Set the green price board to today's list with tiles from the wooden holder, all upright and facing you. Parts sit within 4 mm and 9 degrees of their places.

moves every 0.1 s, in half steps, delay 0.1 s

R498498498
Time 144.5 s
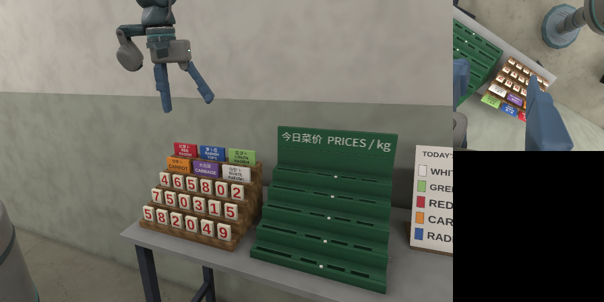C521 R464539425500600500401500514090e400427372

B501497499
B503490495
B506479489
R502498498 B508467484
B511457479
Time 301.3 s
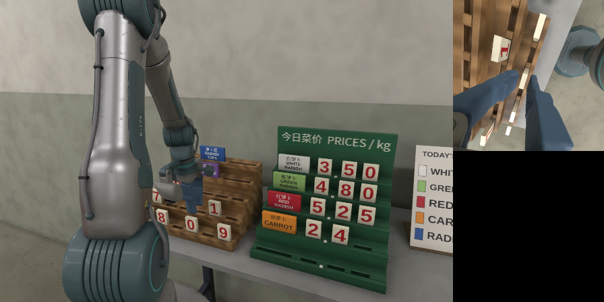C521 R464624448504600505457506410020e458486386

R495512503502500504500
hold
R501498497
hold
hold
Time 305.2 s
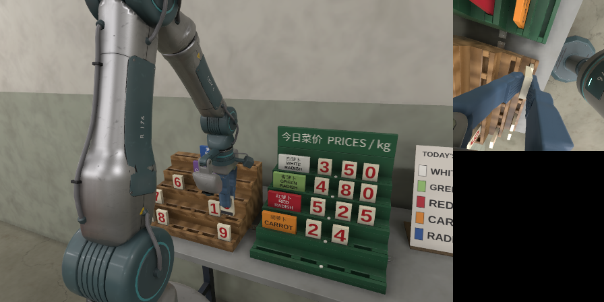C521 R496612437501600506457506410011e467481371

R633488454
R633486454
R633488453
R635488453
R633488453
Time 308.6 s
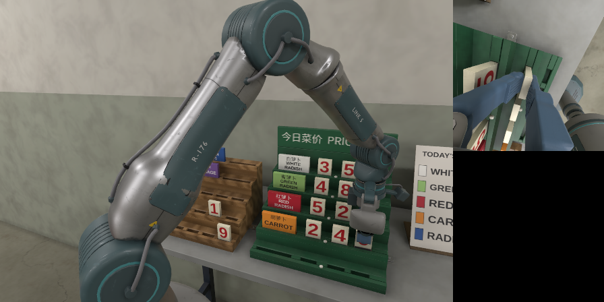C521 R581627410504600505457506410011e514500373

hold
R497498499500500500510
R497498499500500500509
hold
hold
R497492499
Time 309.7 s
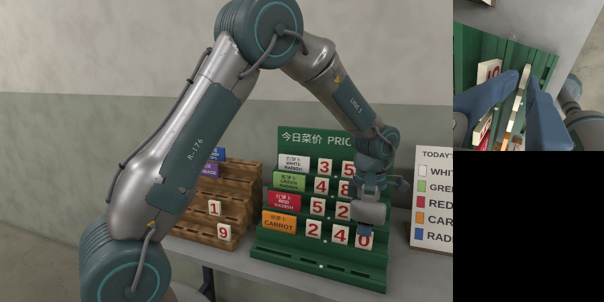C521 R580619410504600505457506410020e510497371

R421440568
R405454584
R400464589
R399470590
R399470590
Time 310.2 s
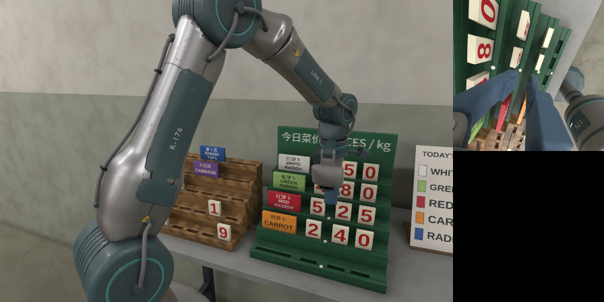C521 R561605427504600505457506410020e495489374

R397468591
R397468591
R397470591502500504500
R399470590
R399470590
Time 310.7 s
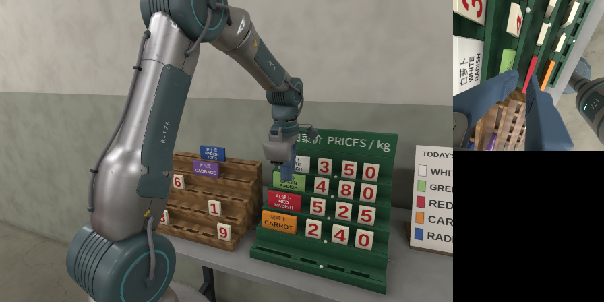C521 R533597452504600504457506410020e481487381

R400468592
R398468593
R400470592
R399470590
R399470590
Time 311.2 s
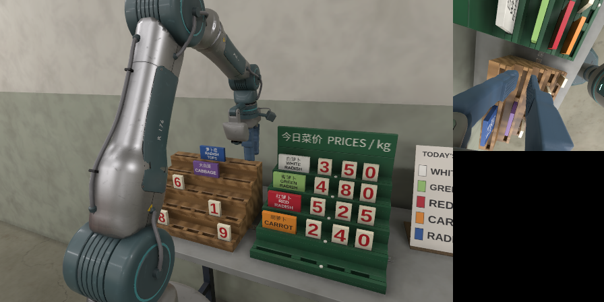C521 R508590475504600504457506410020e473490390

R399470590
R400474589
R410484582
R424496569
R452510547504500503500
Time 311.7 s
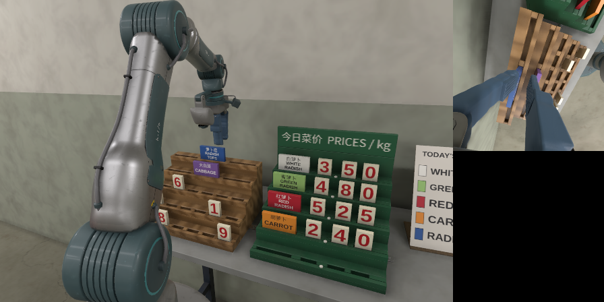C521 R484584497504600504457505410020e465497404

R474518525
R493514508
hold
R501498497
hold
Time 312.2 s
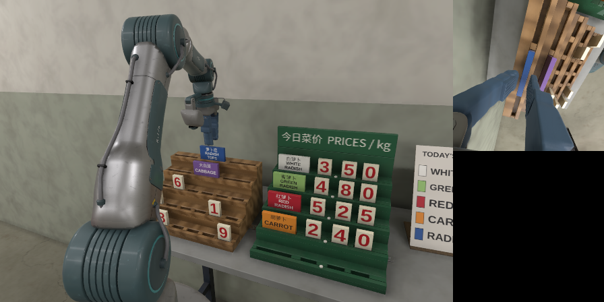C521 R479587502503600505457506410020e464499407

hold
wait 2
R505498496
hold
hold
R500496496
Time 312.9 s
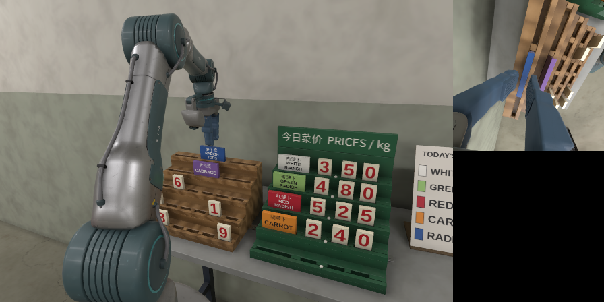C521 R479587502503600506457506410020e465499406

hold
hold
R501512497
R502526499
R502540499
R503540501500500500500
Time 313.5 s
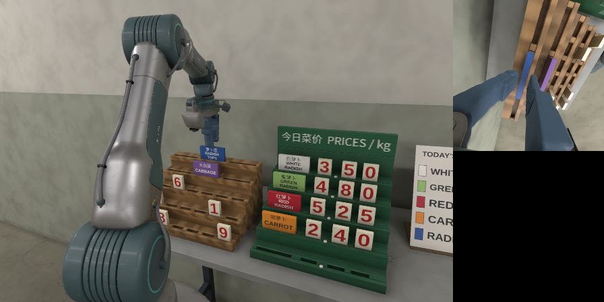C521 R479591502503600505457506410020e465500408

R502534499
R502522499
R501508497
hold
hold
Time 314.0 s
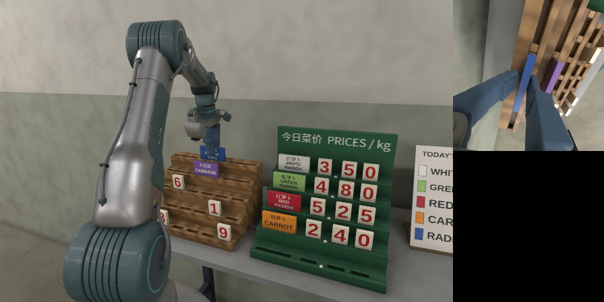C521 R480598502503600505457506410020e465502409

R501498497
hold
R501498497500500500480
hold
hold
hold
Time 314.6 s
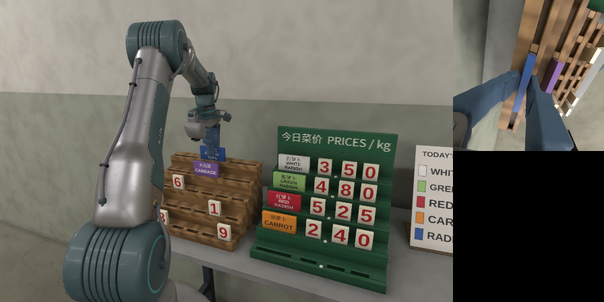C521 R480598502503600505457506410012e465502409

hold
hold
R500482496
R499456494
R500428491
R503414483
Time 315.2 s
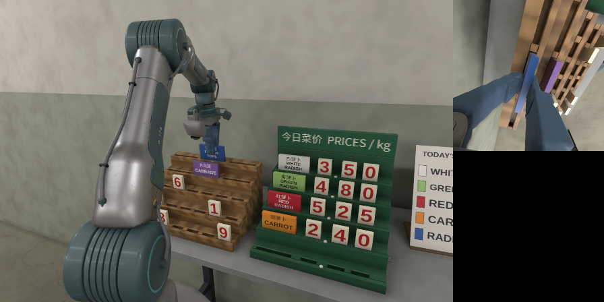C521 R480594502503600505457506410011e465501408

R512426465
R527456441
R544494415
R558524398
R563544386
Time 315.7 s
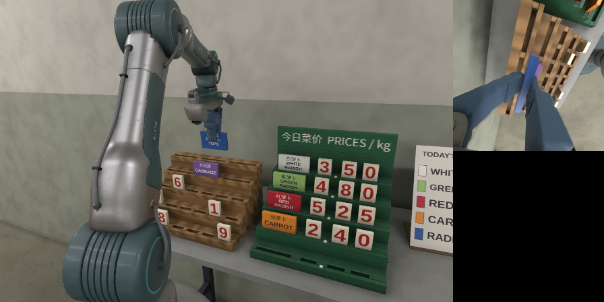C521 R484581492503600506457506410011e466492397

R564552382
R564552382
R564552382
R564554382
R562554382
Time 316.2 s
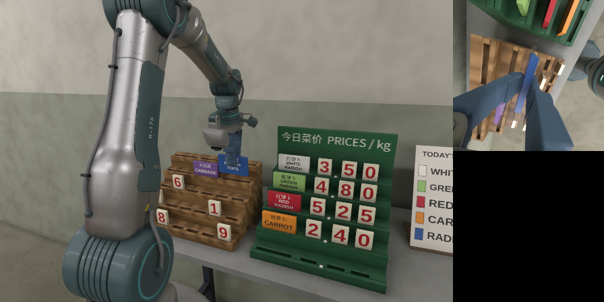C521 R500594463502600506457506410011e470484380

R563554384
R563552384
R564558386
R560566392
R551578412
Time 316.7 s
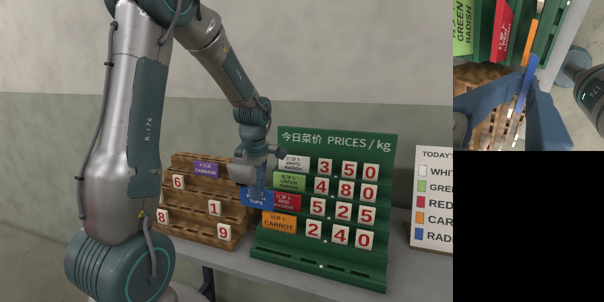C521 R516609434502600506457506410011e475482370

R535588439
R520582468
R508564489
R502536499
R498514501
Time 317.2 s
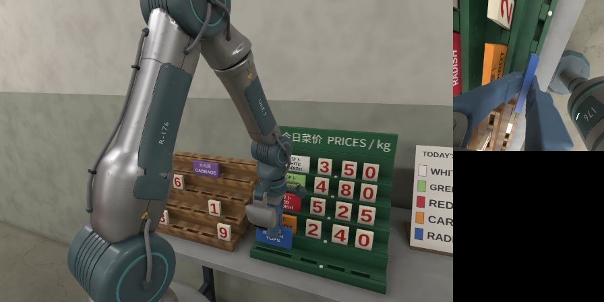C521 R525629420502600505457506410011e486486376

hold
R497498499
hold
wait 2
R496498500
hold
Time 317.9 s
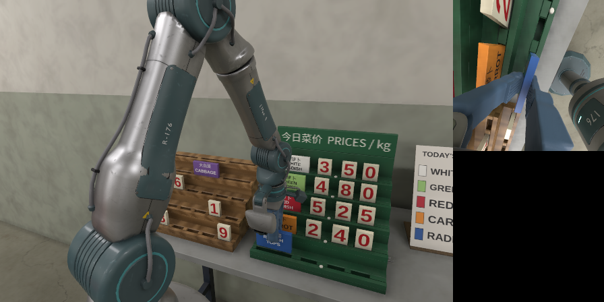C521 R525631420502600505457506410011e487487377

R496498500
hold
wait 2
R499506498
R499514498
R499522498
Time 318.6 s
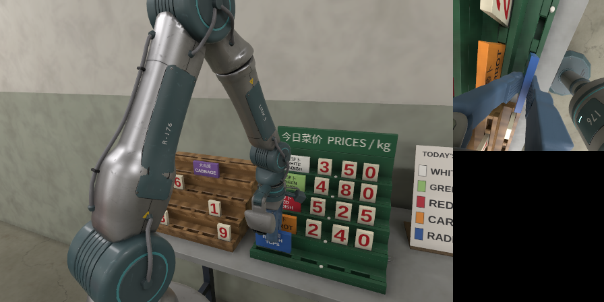C521 R524631421502600505457506410011e487488378

R500522500
R497520499501500497500
R497516499
hold
hold
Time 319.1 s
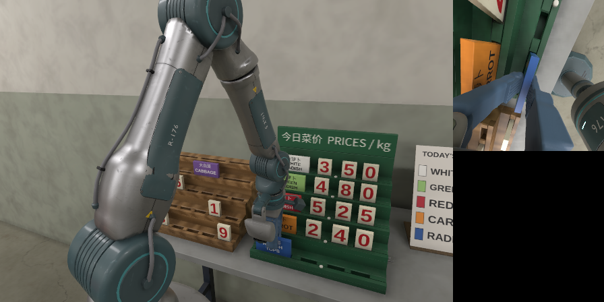C521 R524637421504600506457507410011e490490381

R499498498
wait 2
R499498498498500501510
R499498498500500500509
R497498499500500500500
hold
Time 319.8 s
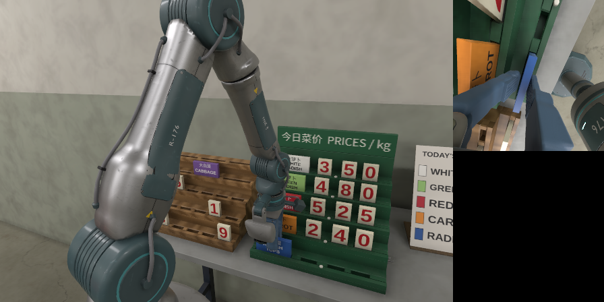C521 R524638421503600505457506410021e491490381

R497484499
R498460496
R491436500
R479424508
R456426529
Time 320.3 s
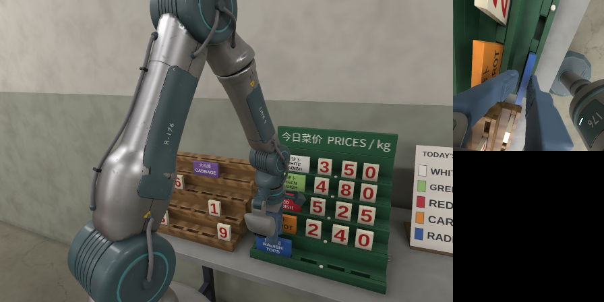C521 R524631420503600506457506410020e486487377

R430438553
R408452572
R399466581
R396472584
R394476585
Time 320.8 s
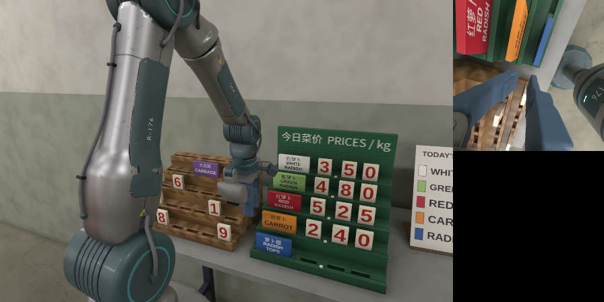C521 R507617434504600505457506410020e473482374

R399482581502500504500
R408494572
R431508555
R459520535
R483520515
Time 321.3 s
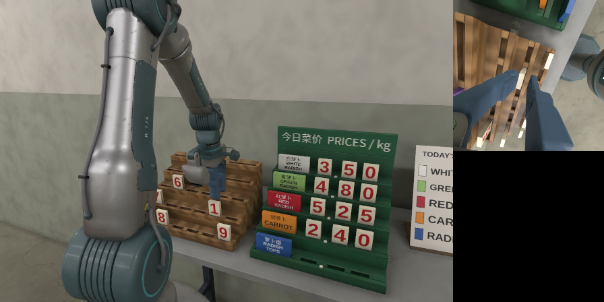C521 R483615454504600505457506410020e465485383

R495510504
hold
R499498498
hold
hold
hold
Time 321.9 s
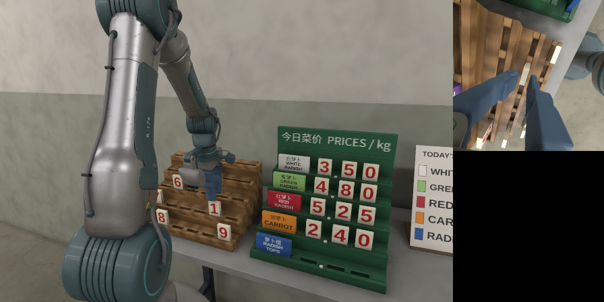C521 R481617455503600505457506410020e465486385

R501498497
hold
R501498497
R501498497
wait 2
R500512500
R500526500
R502540499
R502540499
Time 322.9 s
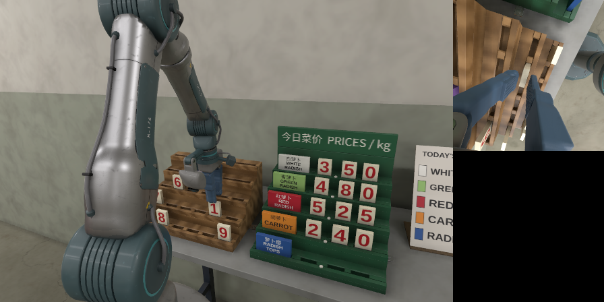C521 R482620455503600505457506410020e465487387

R502534499
R500522500
R499510498
hold
hold
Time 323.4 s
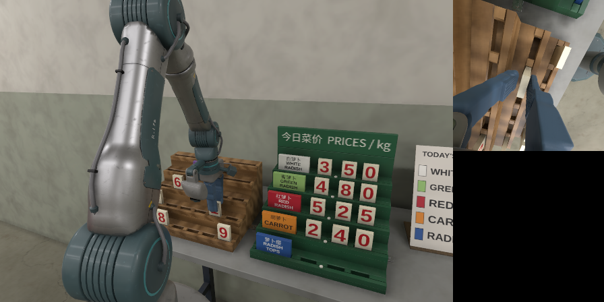C521 R482627456503600505457506410020e467490392

hold
R500498500500500500480
hold
hold
hold
